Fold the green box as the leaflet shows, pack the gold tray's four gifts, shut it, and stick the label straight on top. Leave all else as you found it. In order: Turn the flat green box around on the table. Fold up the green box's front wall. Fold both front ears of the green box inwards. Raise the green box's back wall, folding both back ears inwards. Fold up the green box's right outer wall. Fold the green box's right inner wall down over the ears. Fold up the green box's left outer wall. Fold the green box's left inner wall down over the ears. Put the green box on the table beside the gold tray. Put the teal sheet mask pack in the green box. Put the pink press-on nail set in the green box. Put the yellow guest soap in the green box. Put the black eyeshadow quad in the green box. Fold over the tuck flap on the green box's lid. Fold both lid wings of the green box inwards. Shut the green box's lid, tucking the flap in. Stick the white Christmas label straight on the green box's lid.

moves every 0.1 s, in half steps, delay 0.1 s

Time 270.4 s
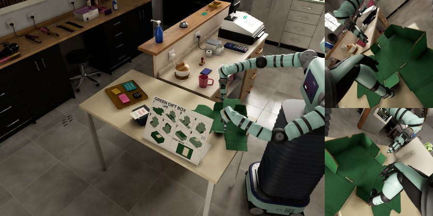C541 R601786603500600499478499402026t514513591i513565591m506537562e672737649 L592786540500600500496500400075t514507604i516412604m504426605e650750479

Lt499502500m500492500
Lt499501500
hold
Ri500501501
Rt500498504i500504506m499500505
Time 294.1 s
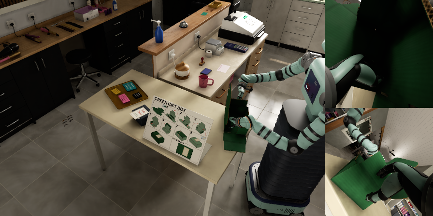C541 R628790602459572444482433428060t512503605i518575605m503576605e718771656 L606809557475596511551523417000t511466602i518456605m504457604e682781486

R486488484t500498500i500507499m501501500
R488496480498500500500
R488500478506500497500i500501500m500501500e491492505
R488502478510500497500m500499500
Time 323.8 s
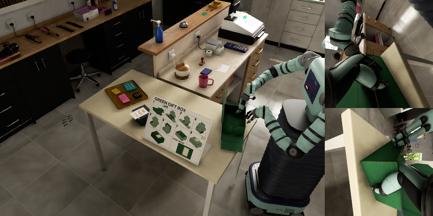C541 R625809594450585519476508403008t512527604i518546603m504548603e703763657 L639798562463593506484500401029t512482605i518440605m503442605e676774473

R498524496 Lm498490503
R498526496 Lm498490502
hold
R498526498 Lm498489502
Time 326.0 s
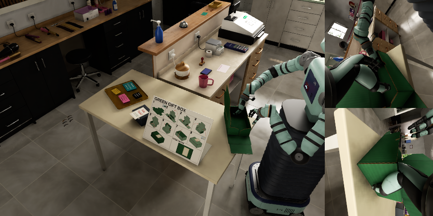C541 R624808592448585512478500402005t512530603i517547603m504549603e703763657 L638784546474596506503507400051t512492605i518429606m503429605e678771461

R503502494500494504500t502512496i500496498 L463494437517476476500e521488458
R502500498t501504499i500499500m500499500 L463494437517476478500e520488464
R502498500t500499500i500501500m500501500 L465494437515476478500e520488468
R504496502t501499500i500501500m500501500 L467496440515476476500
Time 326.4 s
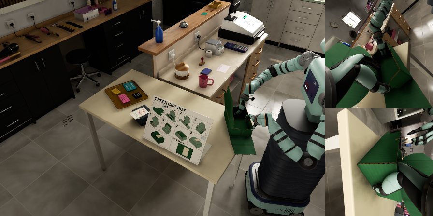C541 R624808591447584510483500402006t511530603i518547603m503549604e703762658 L631782533490598515523517404053t512494605i518428605m504428605e683768452

R504490504498498502500t501499500i500502500m500502500 L469498442517474476500
R507474505496498500500t500498500i500502500m500503500 L476502445517474478500
R510456501495500493500t500495500i500505501m500505500 L486508450516474480500
R512440499492502485500t500494500i500506501m500506501 L495514455515474480500
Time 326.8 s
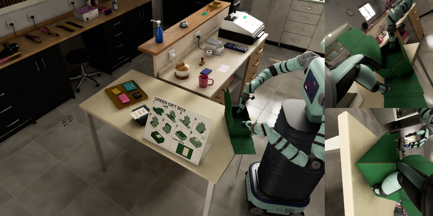C541 R624806591447585508483499401011t512527604i518549603m503551604e703761660 L624782520504596527544523413053t512494605i518428605m504428605e687765445

R511430495490504479500i500506501m500505501 L499518460515474480500
R505434491491506471500t501497501i500505501 L499520460516472480500e539514497
R498448484492510465500t501497501i500505501m500503501 L501520460516472480500
R490470463494512465500t501497501i500504501m500503501 L501520460515472480500
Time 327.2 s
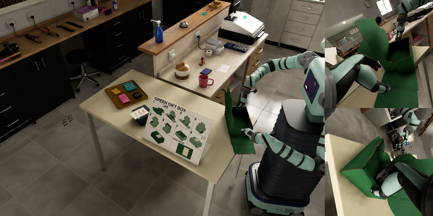C541 R627792590461592504480496402023t512521604i518556604m503557605e697752663 L623786511512590541565524428053t512494605i518428605m504428605e695767443

R486494444496512467500 L501520460515472480500
R488528444497510471500 L501520460516474480500
R491558457501506476500i500501500 L501520460516474480500
R495572473502504484500 L502520462515472480500
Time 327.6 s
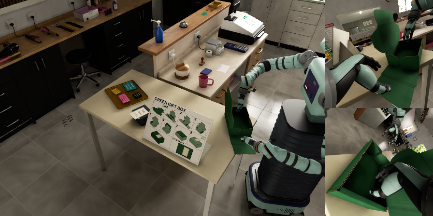C541 R625792580486599504471499404029t513518605i518560605m503560605e685749655 L623791502516582555582520446053t512494605i518428605m504428605e703768441

R497572490501502492500 L502518464515472480500
R500556500 L503520472515472480500
R504534502 L504524482515474480500
R504514500 L503528492514474482500e522518517
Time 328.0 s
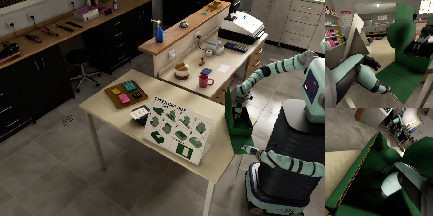C541 R624807576495600505469503405030t513518605i518561605m503560605e683755647 L623795494515572567594511466053t512494605i518428605m504428605e709769441

L504528500514476484500
L504522502512482487500
L504512504507488491500
L502504504503494494500
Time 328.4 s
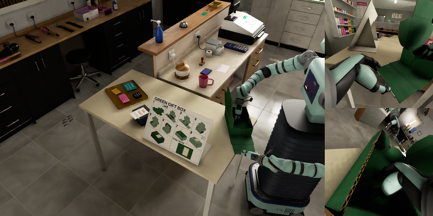C541 R624809576494600505469503405030t513518605i518560605m503560605e684756647 L623801494511563577599502484053t512494605i518428605m504428605e713772444

Ri500501500 L502500502
hold
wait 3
R502498504
R504498504 L504496502
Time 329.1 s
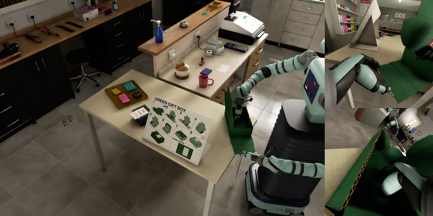C541 R624809576494600505469503405030t513518605i518560605m503560605e684756647 L624802494511561578599499486053t512494605i518428605m504428605e714772444

hold
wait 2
R502500502
R502506502
R502512502
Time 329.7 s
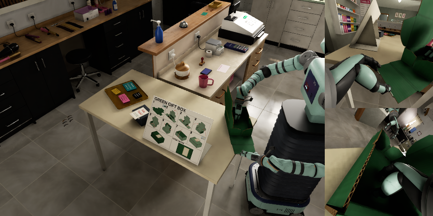C541 R624809577494600505469503405030t513518605i518561605m503560605e684756647 L624802494511562578599499486053t512494605i518428605m504428605e714772444

R502514504i500500501
R502516504
R502518504
R501520506
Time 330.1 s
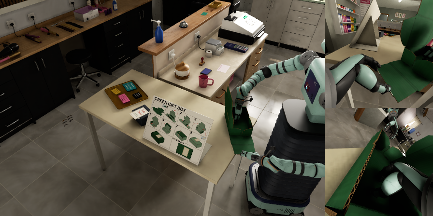C541 R624810576494600503469501405029t513518605i517559605m503560605e684757647 L624802494511561578599500486053t512494605i518428605m504428605e714772444

Ri501502501
hold
Ri501503502
hold
Ri501504502 L504502502500498500500
R501522508 L512512501500496500500
Ri501505501 L522524501500494500500
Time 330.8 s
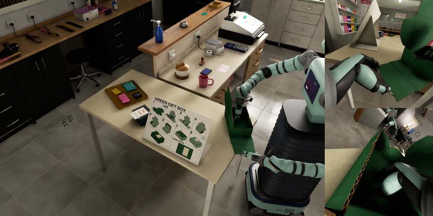C541 R624809576494600503469500405029t513518605i518558605m503560605e684757647 L625803494510561578599500487053t512494605i518428605m504428605e714773445

L532538502498490500500
Ri501506501 L538544504498488500500
R503522506 L535542508500488500500
L526532517500492500500
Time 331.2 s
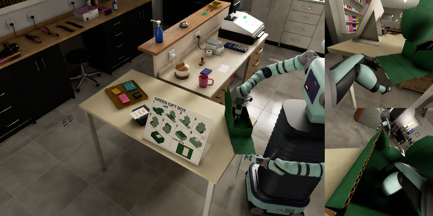C541 R624810576494600502469500405029t513518605i518559605m503560605e684757647 L632812494504562579600500495053t512494605i518428605m504428605e723775448

Ri501506501 L514516534500496500500
L507498547e509514525
L502480551e505512523
L500470552
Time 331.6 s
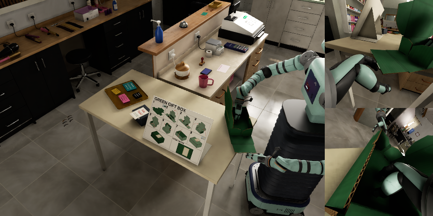C541 R624810576494600503469501405029t513518605i518560605m503560605e684757647 L635814502502561579600500498053t512494605i517428605m504428605e729778454

L498468550
Ri501506502 L499474546
Ri501507502 L499484544
L499490542500502502500i501499500
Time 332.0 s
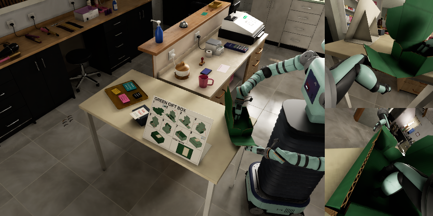C541 R624810576494600503469501405029t513518605i518560605m503560605e684757647 L635808512501562579600500498053t512494605i517428605m504428605e728780457

L499488540497504506500
Rt500499499 L500482536495508511500
L499478528493516521500
Rt500499500 L496478520491520527500i500501500
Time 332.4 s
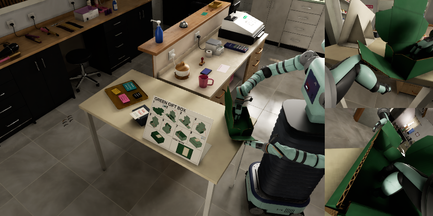C541 R624810576494600502469500405029t513518604i518560605m503560605e684757647 L636806520501563577600507493054t512494605i518427605m504428605e728782461

Ri501508501 L495484511491522527500e485496488
Rt500500501 L495488509491522527500
Rt500501500 L493488509491522527500
R502522504 L493490509492522529500
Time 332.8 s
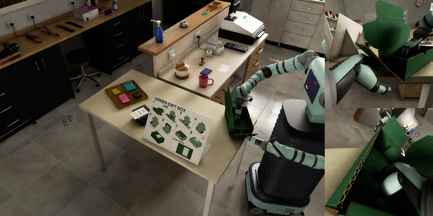C541 R624810577494600502469500405030t512517605i518560605m503560605e685757647 L635803522499569572594526476054t512494605i517427605m504428605e724781459

L491492507492522529500
L491492507491522527500
L491492509491520527500
L491494511491520529500
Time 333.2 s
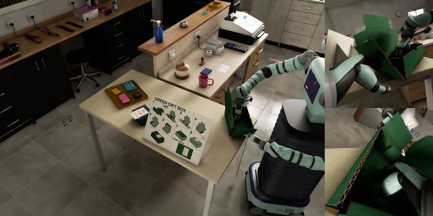C541 R624810577494600503469500405030t512517604i518560605m503560605e684757647 L633801524495573568579545458053t512494605i517429605m504428605e719780456

Ri501508502 L489492511492522529500
L489494511493522527500i501498500
Rt501501500 L487494511491522527500
Rt500501500 L487494511491522529500i501497500
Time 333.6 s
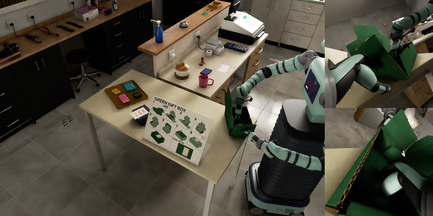C541 R624810577494600502469500405030t512518604i518560605m503560605e684757647 L631800526490576565562556445053t512494605i518429605m504428605e715780456

L489492509491520529500e480504514
L489494509491520527500i501496500
L487494511491522527500i501496499
L487494509491520525500
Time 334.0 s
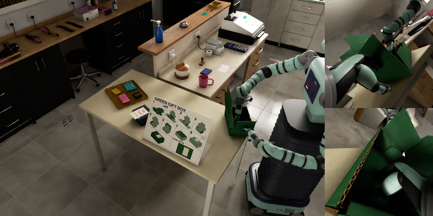C541 R624810577494600502469500405029t513518604i518560605m503560605e685757647 L628799527483577561539563432053t512494605i518428605m504428605e710780458

Rt500499500 L489494507494514519500
L493496505497508512500
Ri500509502 Li500497500
hold
